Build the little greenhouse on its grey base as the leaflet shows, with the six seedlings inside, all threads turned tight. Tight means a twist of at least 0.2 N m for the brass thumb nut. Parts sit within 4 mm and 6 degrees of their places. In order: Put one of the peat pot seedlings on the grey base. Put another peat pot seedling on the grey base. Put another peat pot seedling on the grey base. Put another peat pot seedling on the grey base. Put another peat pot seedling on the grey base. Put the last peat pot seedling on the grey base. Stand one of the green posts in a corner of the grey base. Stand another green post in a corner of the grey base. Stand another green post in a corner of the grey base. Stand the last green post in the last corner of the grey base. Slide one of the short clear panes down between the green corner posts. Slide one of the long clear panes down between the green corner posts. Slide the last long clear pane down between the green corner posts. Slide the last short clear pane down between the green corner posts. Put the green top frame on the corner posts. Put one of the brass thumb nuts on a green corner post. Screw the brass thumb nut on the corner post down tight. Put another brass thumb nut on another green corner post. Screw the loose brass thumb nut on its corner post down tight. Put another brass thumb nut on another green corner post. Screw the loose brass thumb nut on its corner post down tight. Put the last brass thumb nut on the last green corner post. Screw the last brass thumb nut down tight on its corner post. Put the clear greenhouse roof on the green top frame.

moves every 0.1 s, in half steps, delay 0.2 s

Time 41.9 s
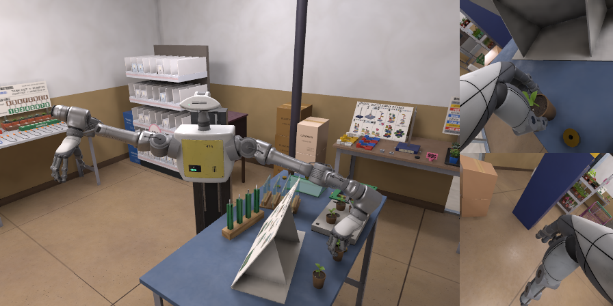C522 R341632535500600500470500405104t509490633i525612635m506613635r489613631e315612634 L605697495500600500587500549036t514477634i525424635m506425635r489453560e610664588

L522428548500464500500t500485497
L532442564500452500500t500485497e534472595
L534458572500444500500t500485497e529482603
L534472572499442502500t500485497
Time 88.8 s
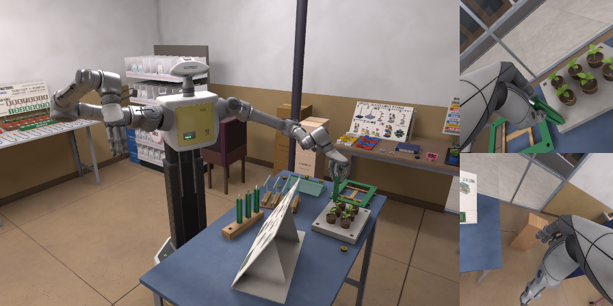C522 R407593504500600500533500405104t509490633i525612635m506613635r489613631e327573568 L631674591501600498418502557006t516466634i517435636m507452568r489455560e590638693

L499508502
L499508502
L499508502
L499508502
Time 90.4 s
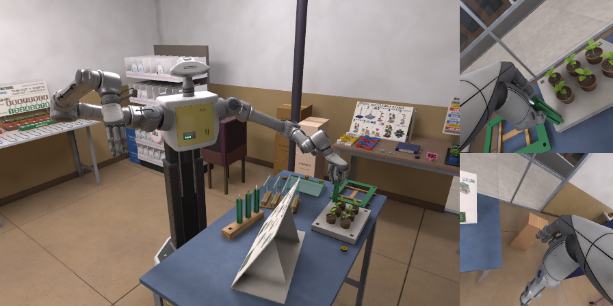C522 R407593504500600500533500406104t509490633i525612635m506613635r489613631e327573567 L631678591501600498418502557009t516468634i517432636m507452568r489455560e589640693

Lt499507500i499492500m500500502r500501503
Lt499507500i500492500m500500505r500501506
Lm500503506r500501508
Lt500501500m500501507r500501506
Lm499500507r500501505
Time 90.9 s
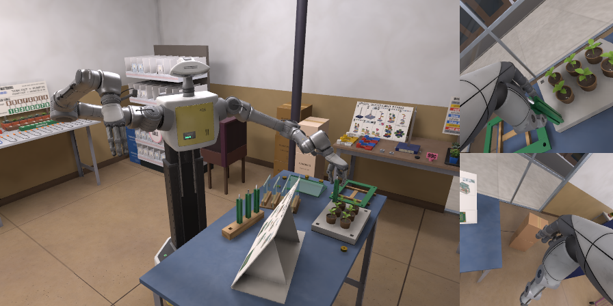C522 R407593504500600500533500406104t509490633i525612635m506613635r489613631e327573568 L631678591501600498418502557019t514474634i517424636m507453572r489456566e589640693

Lr500500503
hold
L499494502m500500502r500500501
L499470502e509480496
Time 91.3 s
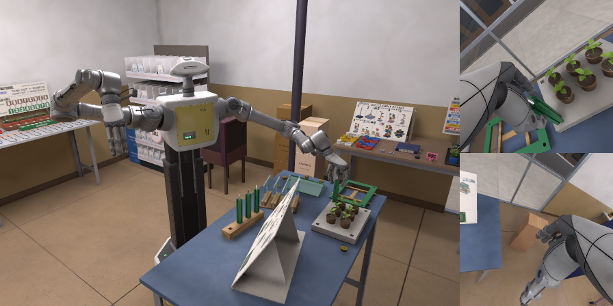C522 R407593504500600500533500405104t509490633i525612635m506613635r489613631e327573568 L631678591501600498418502557020t515474634i517424636m506453579r489457571e589640693

L499444502
L495422502500502500500
L487414500502506501500
L463422494502520501500
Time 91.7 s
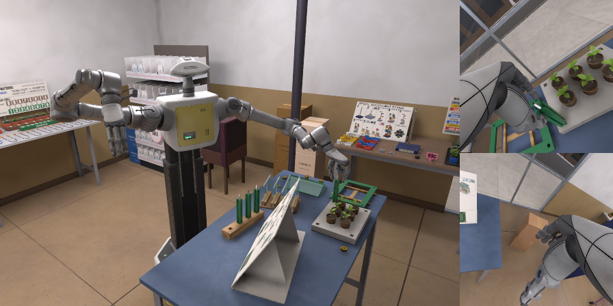C522 R407593504500600500533500405104t509490633i525612635m506613635r489613631e327573568 L631668591502600498418503557019t515474634i517424636m507453580r489457571e591635693

L434442488500534500500
L410460482500546500500
L391472479501554503500
L383482477501558503500
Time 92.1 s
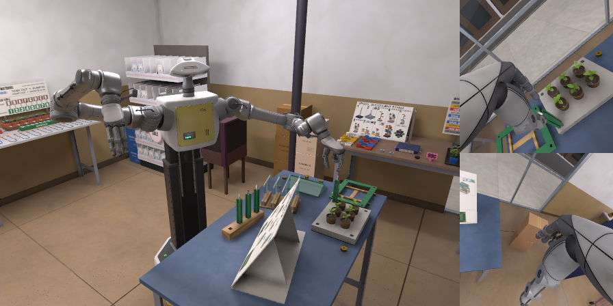C522 R407593504500600500533500405104t509490633i525612635m506613635r489613631e327573567 L615654587502600498437502578019t515474634i517424636m507453580r489457571e593629694

L381488476501558503500
L380494475501558503500
L380498475501560503500
L381500476501560503500
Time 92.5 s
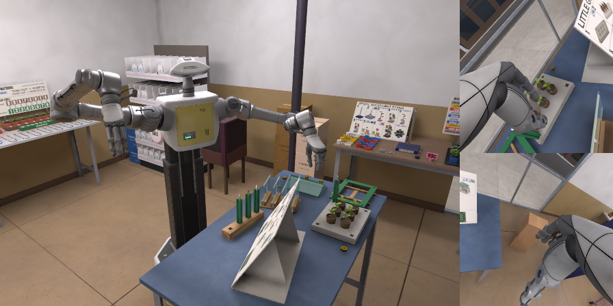C522 R407593504500600500533500405104t509490633i525612635m506613635r489613631e327573567 L589652582501600499476501597019t515474634i517424636m507453580r489457571e593628692

L380502475501560503500
L380502475501560503500
L380506475501560503500
L380510475501560503500
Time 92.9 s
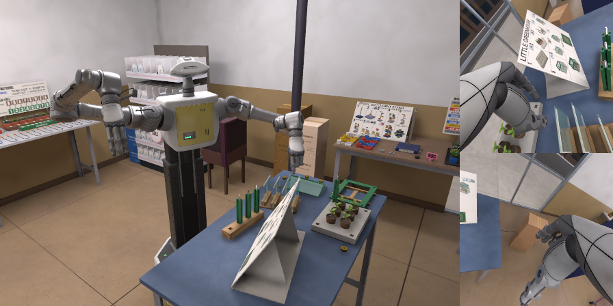C522 R407593504500600500533500405104t509490633i525612635m506613635r489613631e327573567 L567652577501600500514500599019t515474634i517424636m507453580r489457571e593629683

L381514476499558502500
L387522479499556502500
R500498504 L399528481501550503500
L428534487501536503500
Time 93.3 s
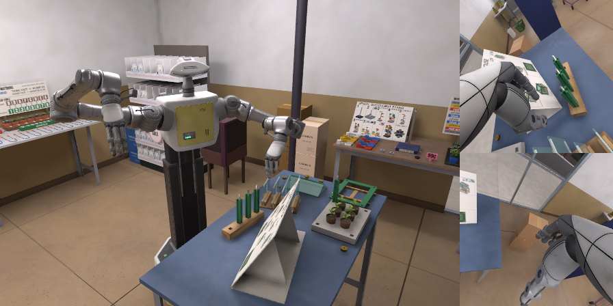C522 R407593504500600500533500405104t509490633i525612635m506613635r489613631e327573567 L541656572501600500555499584019t515474634i517424636m507453580r489457571e590633668

L456536493499522502500
L480524499
hold
hold
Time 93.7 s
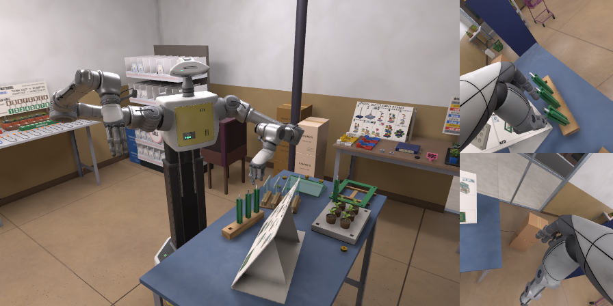C522 R407593504500600500533500406104t509490633i525612635m506613635r489613631e327573568 L530663570500600501569499572019t515474634i517424636m507453580r489457571e587637661

hold
L500528500
L500558500
L502566501
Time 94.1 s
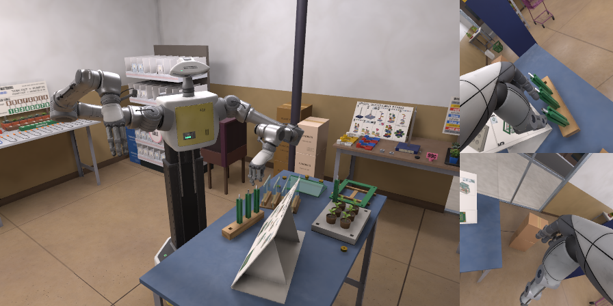C522 R407593504500600500533500405104t509490633i525612635m506613635r489613631e327573568 L530667569500600501569500572019t515474634i517424636m507453580r489457571e586639662

L502556501
L501534503
L499510502
hold
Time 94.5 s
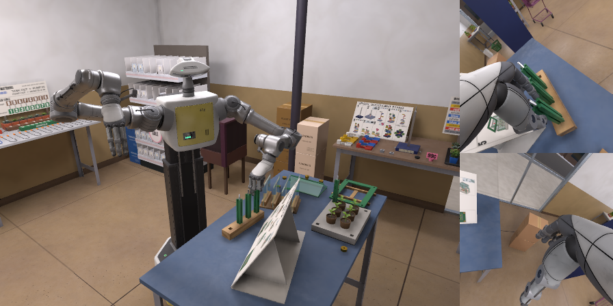C522 R407593504500600500533500405104t509490633i525612635m506613635r489613631e327573568 L531677569500600501569500572019t515474634i517424636m507453580r489457571e584645664

hold
Lt500499500i499503499
Lt501495500i500506499
hold
Li500504500
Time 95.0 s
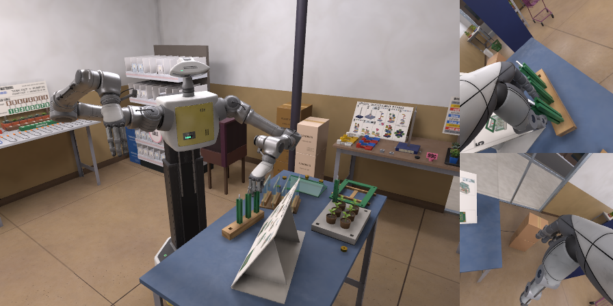C522 R407593504500600500533500405104t509490633i525612635m506613635r489613631e327573568 L530677569500600500569500572015t515471634i517427635m507453580r489457571e584645664

Lt501496500i500503500
Li500503500
Lt501497500i500504500
Lt501496500
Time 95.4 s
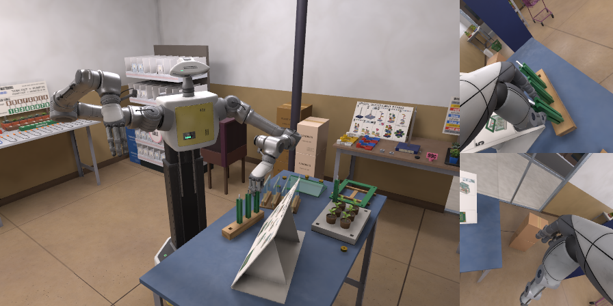C522 R407593504500600500533500406104t509490633i525612635m506613635r489613631e327573568 L530677569500600500569500572009t516467634i517431635m507453580r489457571e584645664

Li500504500
Lt500499500i500501500
Lt500496498i500505498m500500499r500500499
Lt500491497i501509497m500500496r500500497
Lt500490497i501510497
Lt500490498r500500497
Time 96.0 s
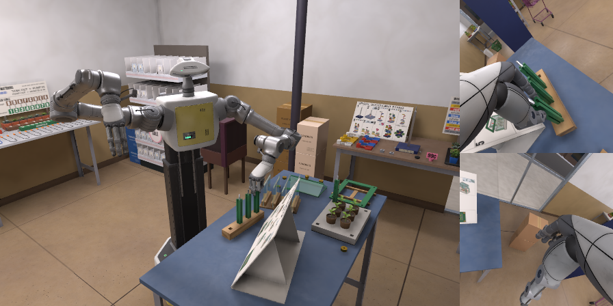C522 R407593504500600500533500405104t509490633i525612635m506613635r489613631e327573568 L530677569500600500569500572006t516465634i517433635m507453579r489457570e584645664

Lt500490498m500500497r500500497
Lt500490497m500500497r500500497
Lt500490497m500500497r500500497
L501496503t500491497m500500497r500499497
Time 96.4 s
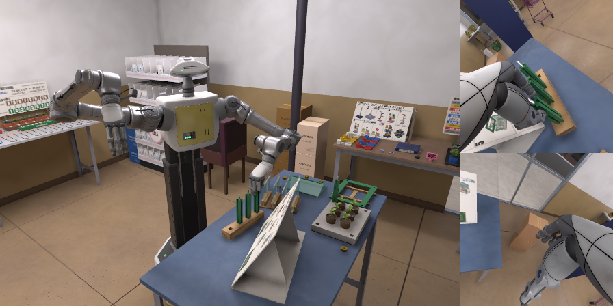C522 R407593504500600500533500406104t509490633i525612635m506613635r489613631e327573568 L530677569500600500569500572006t516465634i517434635m507453574r489457566e584645664

L501484503t500491497m500500497r500499497
L501470503t500491497m500500497r500499497
L501462503t500491497m500500497r500499498
L500456504t500491497m500500497r500499498
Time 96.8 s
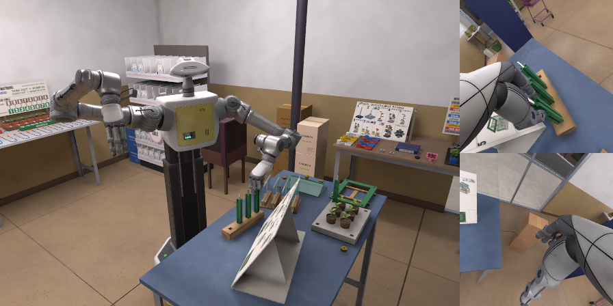C522 R407593504500600500533500405104t509490633i525612635m506613635r489613631e327573568 L530674569500600500569500572006t516465634i517434635m507453571r489456562e585643663

L500446504t500491497m500499497r500499499
L501438503t500491498r500498499
L502442501t500491498
L501454503t500491498
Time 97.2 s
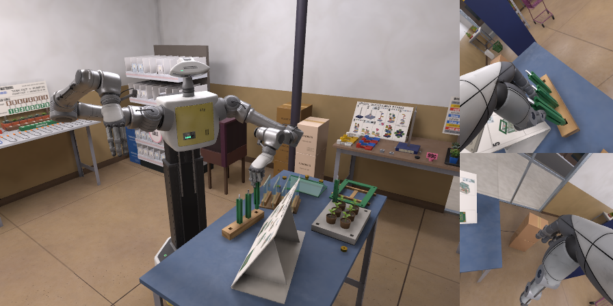C522 R407593504500600500533500405104t509490633i525612635m506613635r489613631e327573568 L530663569500600500569500572006t516465634i517434635m507452568r489454561e587637661

L500474504t500491497
Lt500491497
Lt500491497
Lt500491497
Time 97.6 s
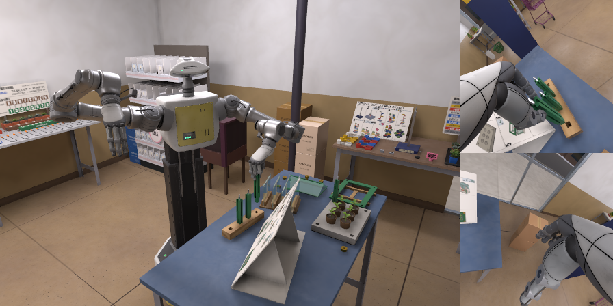C522 R407593504500600500533500405104t509490633i525612635m506613635r489613631e327573568 L530657569500600500569500572006t516465634i517434635m507452568r489453560e588634660

Lt500491498
Lt500491498
Lt500491498 B499503497
Lt500491497 B497511489
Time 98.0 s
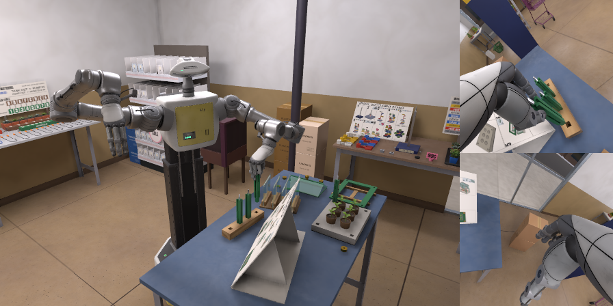C522 R407593504500600500533500406104t509490633i525612635m506613635r489613631e327573568 L530657569500600500569500572006t516465634i517434635m507452568r489453560e588634660

Lt500491497 B495524477
Lt500491497 B493536465
Lt499491497 B491546455
Lt499491498 B490554448
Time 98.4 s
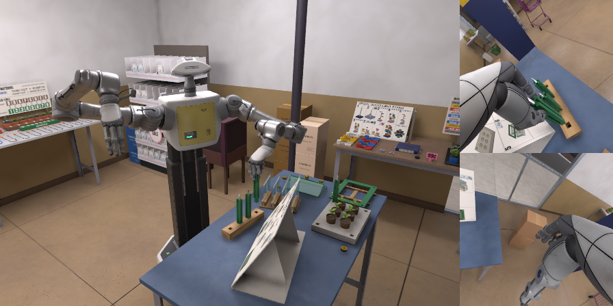C522 R402593512500600501526500404104t509490633i525612635m506613635r489613631e328573581 L530657570500600501574499568006t516465634i517434635m507452568r489453560e594634657

Lt499491498 B490560443
Lt499491498 B490562440
Lt499491497 B489561440
Lt499491497 B489558443
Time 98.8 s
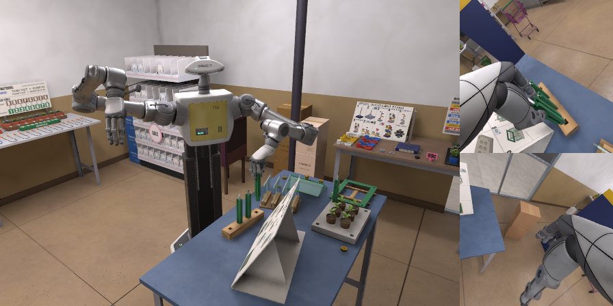C522 R396593540500600500508500400104t509490633i525612635m506613635r489613631e334573617 L532657572500600500585500552006t516465634i517434635m507452568r489453560e609634647

Lt499491497 B490553448
Lt499491497 B492545456
Lt499491497 B494534467
Lt499491497 B496522478
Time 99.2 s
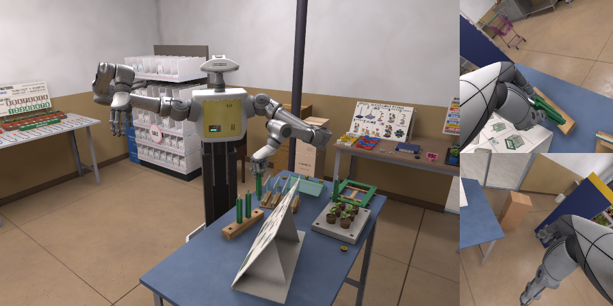C522 R394592562500600500493500400104t509490633i525612635m506613635r489613631e345573649 L534657574500600500592500539006t516465634i517434635m507452568r489453560e620634635

Lt499491498 B498510490
Lt499491498
Lt499491498
Lt499491497
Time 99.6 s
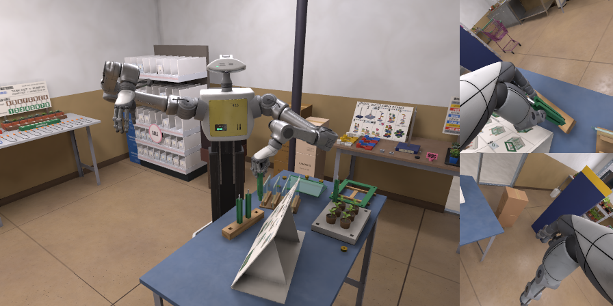C522 R394593566500600500490500400104t509490633i525612635m506613635r489613631e348573657 L533657574500600500593500537006t516465634i517434635m507452568r489453560e623634632

Lt499491497
Lt499491497
Lt499491497
Lt499491498
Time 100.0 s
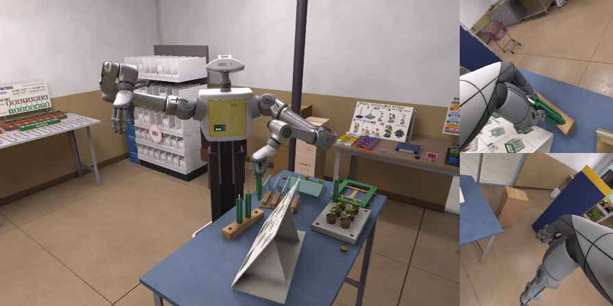C522 R394593566500600500490500400104t509490633i525612635m506613635r489613631e348573657 L534657574500600500593500537006t516465634i517434635m507452568r489453560e623634632

L499498502t499491498
Lt499491498
L503496504t499491497
L510476503t499491497
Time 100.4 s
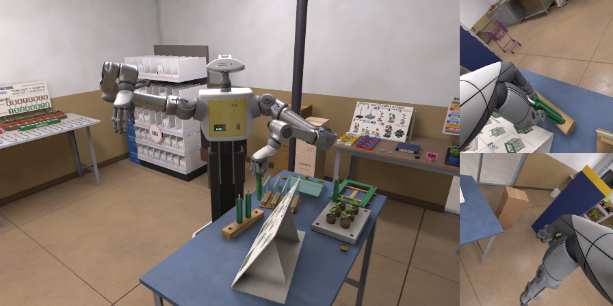C522 R393593566500600500490500400104t509490633i525612635m506613635r489613631e348573657 L533657574500600500593500537006t516465634i517434635m507452568r489453560e623634632

L517450502500498500500t499491497
L540434501500494500500t499491497
L568430499500492500500t499491497
L599442500500488500500t499491498
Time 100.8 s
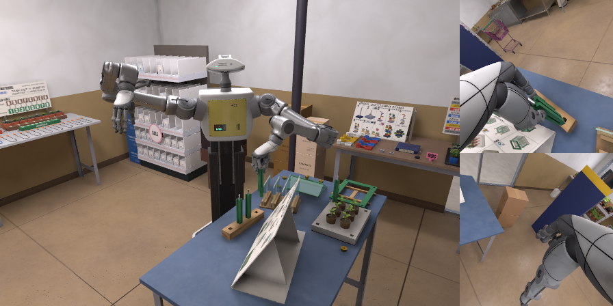C522 R393593566500600500490500400104t509490633i525612635m506613635r489613631e348573657 L539646573500600500592500540006t516465634i517434635m507452568r489453560e626628632

L620454499500484500500t498491498
L632470499502484501500t498491498
L634480498500484500500t498491497
L633490495501482498500t498491497
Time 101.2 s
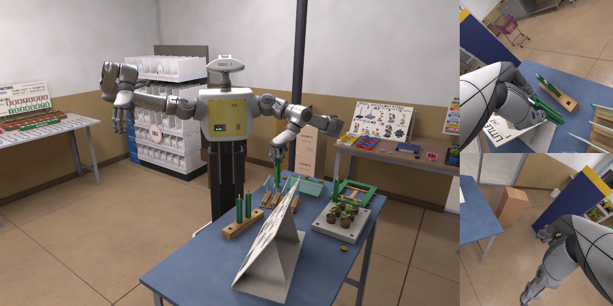C522 R394593566500600500490500400104t509490633i525612635m506613635r489613631e348573657 L561638573500600500588500548006t516465634i517434635m507452568r489453560e638619645

L632496497501482498500t498491497
L632500497501484498500t498491497i502509497
L634502498501484498500t498491497
L634506498501482498500t498491497
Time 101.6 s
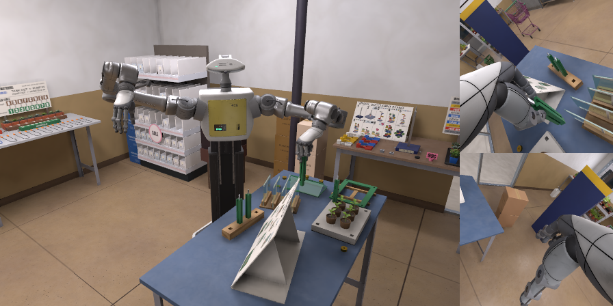C522 R394593566500600500490500400104t509490633i525612635m506613635r489613631e348573657 L594637571500600500580500560006t516465634i517434635m507452568r489453560e645613661

L632508497500482500500t498491498
L632512497501484498500t498491498
L632518497501484498500t498491498
L630524498499482497500t498490497
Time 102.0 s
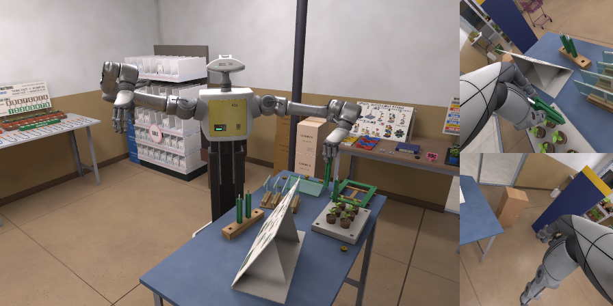C522 R394593566500600500490500400104t509490633i525612635m506613635r489613631e348573657 L623639570499600501572500570006t516466634i518434635m507452568r489453560e648610670

L627532499499482497500t499490497
L621546498499484497500t499490497
L609562498501486498500t499490497
L589578499502488496500t499491497
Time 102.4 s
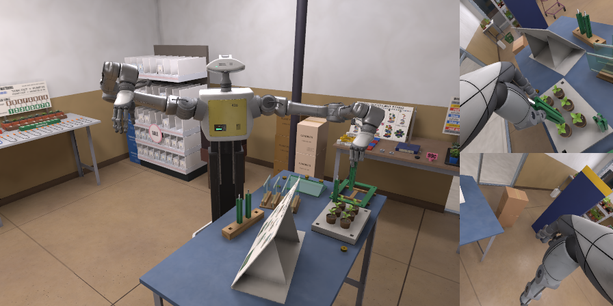C522 R394593566500600500490500400104t509490633i525612635m506613635r489613631e348573657 L647646569499600500564501577006t516465634i518434635m507452568r489453560e648612671

L562586498500492496500t499491497
L531578501499496497500t499491498
L511560501t499491498
L501534503t499491498
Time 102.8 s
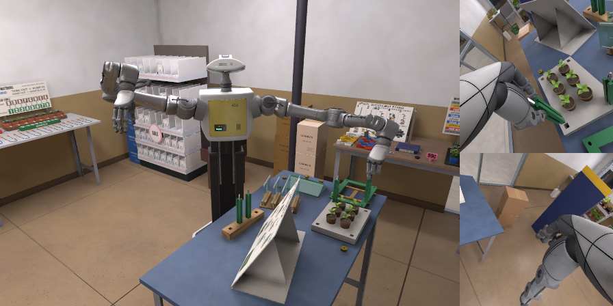C522 R394593566500600500490500400104t509490633i525612635m506613635r489613631e348573657 L662665569499600500559501581006t516465634i518434635m507452568r489453560e646619668

Lt499490497
Lt499490497
Lt499490497
L497500501501498498500t499491497
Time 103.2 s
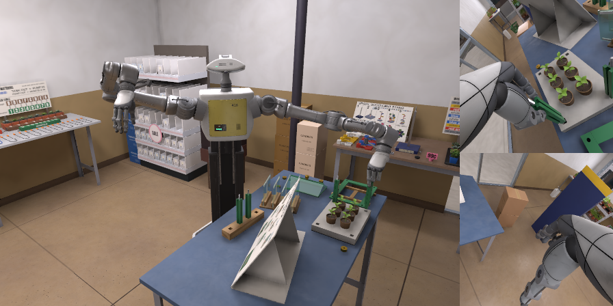C522 R394593566500600500490500400104t509490633i525612635m506613635r489613631e348573657 L662668569500600500559500581006t516465634i518434635m507452568r489453560e646621668

L496504498501494498500t499491497
L496508498501490498500t499491497
L496506500t499490498
Lt499490498
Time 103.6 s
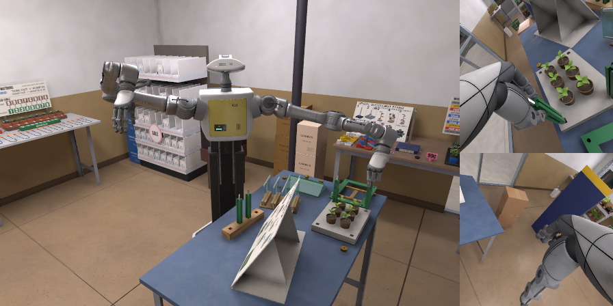C522 R394593566500600500490500400104t509490633i525612635m506613635r489613631e348573657 L661669568501600501555499584006t516465634i518434635m507452568r489453560e646622668

Lt499490498
Lt499490497
L499498502t499490497
L500502504t499490497
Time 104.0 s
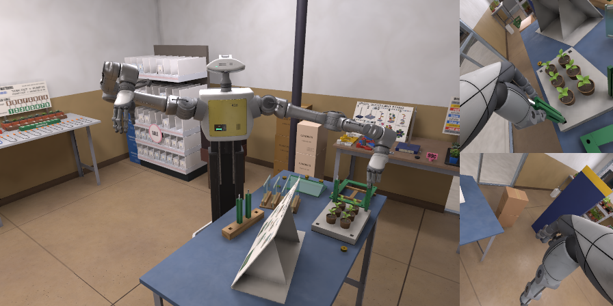C522 R394593566500600500490500400104t509490633i525612635m506613635r489613631e348573657 L661669568501600501555499584006t516465634i518434635m507452568r489453560e646622669

L500506504t499491497
L500508504499500502500t499491497
L499510502t499491497
L499510502t499491497
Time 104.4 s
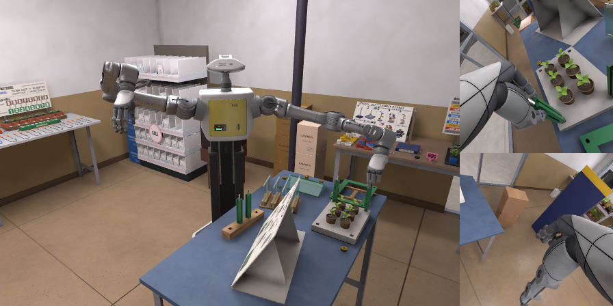C522 R394593566500600500490500400104t509490633i525612635m506613635r489613631e348573657 L661671569500600501555499584006t516465634i518434635m507452568r489453560e646623669

L499508502t499491497
L499508502t499491498
L498508504t499490498
L498508504t499490498
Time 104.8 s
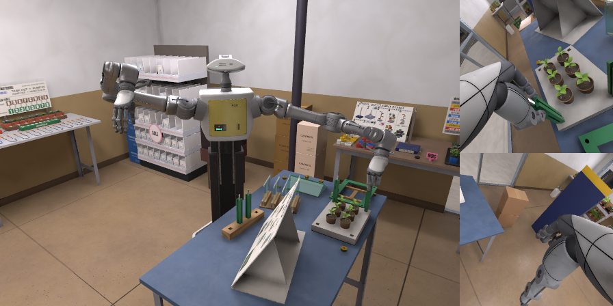C522 R394593566500600500490500400104t509490633i525612635m506613635r489613631e348573657 L662674569500600501555499584006t516465634i518434635m507452568r489453560e646624668

L499508502t499490497
L497508501t499490497
L497508501t499490497
L499508502t499491497
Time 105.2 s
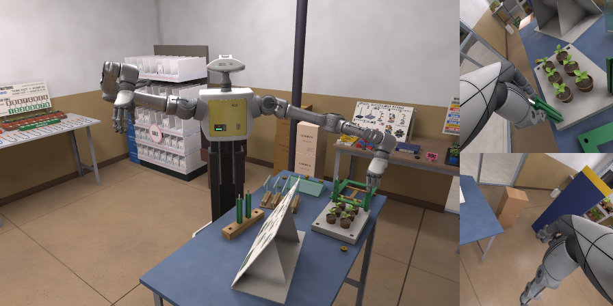C522 R394593566500600500490500400104t509490633i525612635m506613635r489613631e348573657 L661676569500600501555499584006t516465634i518434635m507452568r489453560e645625668

L501508503t499491497
Lt499491497
L498500504t499490497
Lt499490497
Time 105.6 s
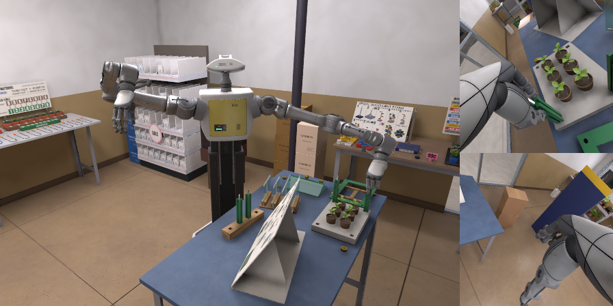C522 R394593566500600500490500400104t509490633i525612635m506613635r489613631e348573657 L662678568500600501555499584006t516465634i518434635m507452568r489453560e645626668

Lt499490497
Lt499492498i500506498
Lt500497499i500502499
Lt500501500i501500500
Li501500500
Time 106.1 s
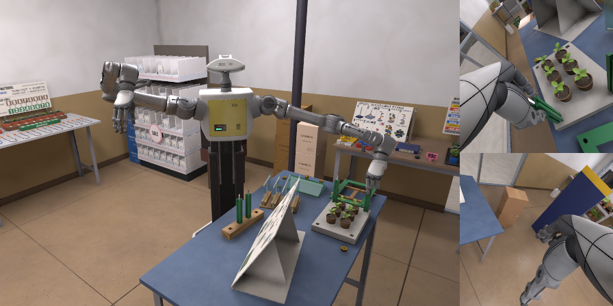C522 R394593566500600500490500400104t509490633i525612635m506613635r489613631e348573657 L661678569500600501555499584006t516465634i517433635m507452568r489453560e645626668

Lt500501500i500499500
Lt500501500
L499498502t500503500i500497500
Lt499507500i500493500m500501503r500501503
Li499493500m500501507r500501505
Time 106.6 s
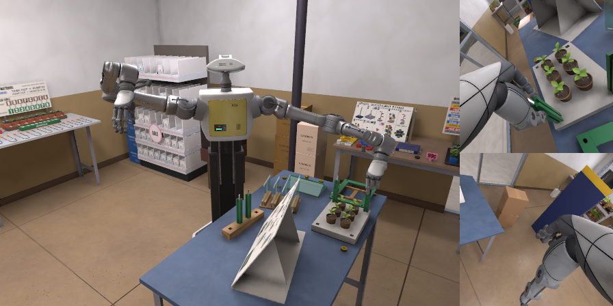C522 R394593566500600500490500400104t509490633i525612635m506613635r489613631e348573657 L661678569500600501555499584010t516468634i517432635m507452568r489453560e645626668

Lm500502508r500501506
Lm500501508r500501506
Lm500500506r500501505
L499494502m500500502r500502504
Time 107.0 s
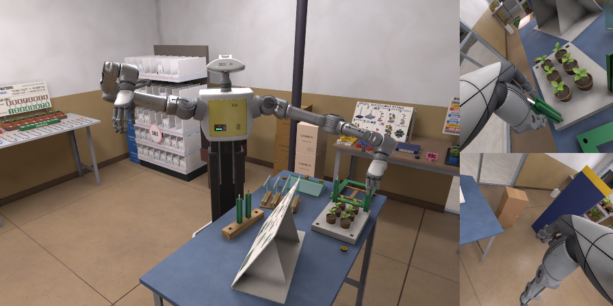C522 R394593566500600500490500400104t509490633i525612635m506613635r489613631e348573657 L661678569500600501555499584018t515474634i517424635m507454577r489455567e645626668

L499474502m500499502r500502503e505482496
L499448502r500501502
L496422503
L490408502
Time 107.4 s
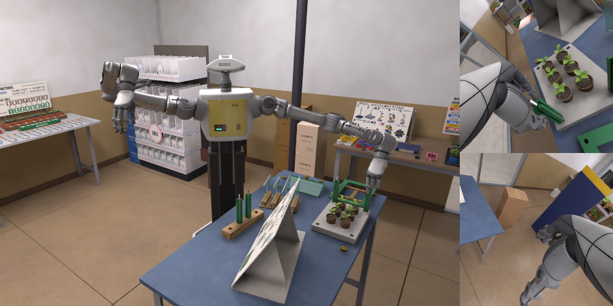C522 R394593566500600500490500400104t509490633i525612635m506613635r489613631e348573657 L661671569500600501555499584019t515474634i517424635m507453579r489457571e646623669

L469414499
L443426497502502501500
L414442496502504501500
L391452493500504500500
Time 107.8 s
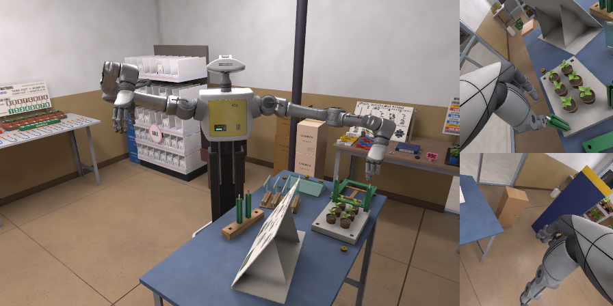C522 R394593566500600500490500400104t509490633i525612635m506613635r489613631e348573657 L655655568500600501555499584019t515474634i517424635m507453580r489457571e648615670

L379464493500504500500
L375474493499506502500
L371482491e494504477
L371488491499504502500
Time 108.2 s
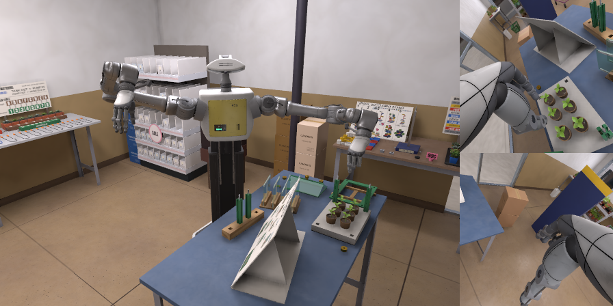C522 R394593566500600500490500400104t509490633i525612635m506613635r489613631e348573657 L630647566501600501558498582019t515474634i517424635m507453580r489457571e648613670

L371490491499506502500
L371494491499506502500
L373494492499506502500
L372494494
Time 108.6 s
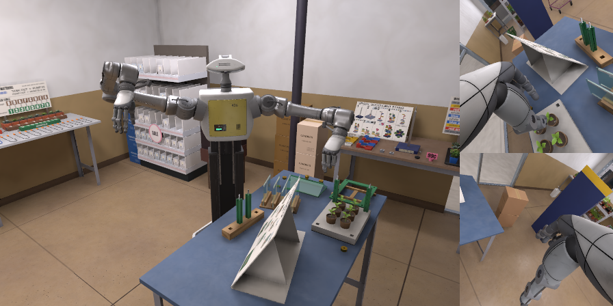C522 R394593566500600500490500400104t509490633i525612635m506613635r489613631e348573657 L602645564501600501561498580019t515474634i517424635m507453580r489457571e645616662

L370496493499504502500
L373498492499506502500
L373500492499506502500
L373502492499506502500
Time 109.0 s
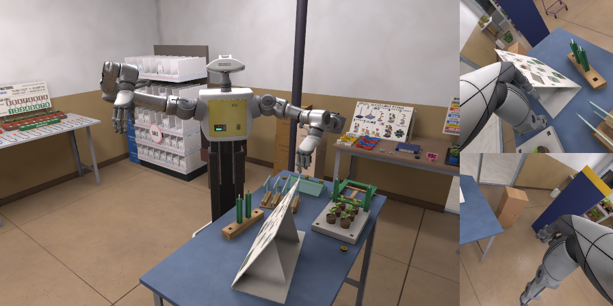C522 R394593566500600500490500400104t509490633i525612635m506613635r489613631e348573657 L574644562501600501563498577019t515474634i517424635m507453580r489457571e639621648

L372506494499506502500
L373512492499506502500
L377522494
L381532494499504502500
